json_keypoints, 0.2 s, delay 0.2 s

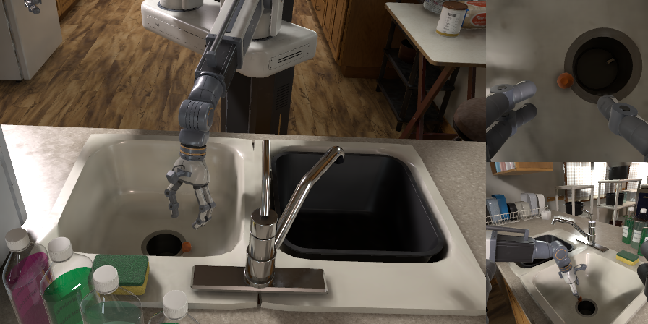R 565 49 499, -12 99 -8, 99 12 1, 126, tips 0 -75 146, 12 74 147, -12 74 147. L 546 461 85, 28 17 -95, 20 -97 -11, 55, tips 0 37 145, 12 -36 146, -12 -36 146. Camera 1065 1119 837, -60 -56 -58, -71 71 4
{"right": {"points": [578.9, -69.9, 509.0, 492.0, 40.0, 498.1, 637.0, 57.7, 500.0], "thumb": [0.0, -74.9, 145.6], "index": [11.5, 73.6, 146.7], "middle": [-11.5, 73.6, 146.7]}, "left": {"points": [512.7, 440.7, 198.0, 553.6, 424.3, 80.2, 538.6, 497.3, 88.8], "thumb": [0.0, 36.6, 145.3], "index": [11.5, -35.5, 146.4], "middle": [-11.5, -35.5, 146.4]}}

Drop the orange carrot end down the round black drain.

{"right": {"points": [578.6, -69.9, 509.1, 491.8, 40.0, 498.1, 636.8, 57.7, 500.2]}, "left": {"points": [521.0, 446.6, 179.6, 560.9, 434.6, 62.3, 547.7, 498.9, 69.8], "thumb": [0.0, 30.0, 144.3], "index": [11.5, -30.1, 145.4], "middle": [-11.5, -30.1, 145.4]}}
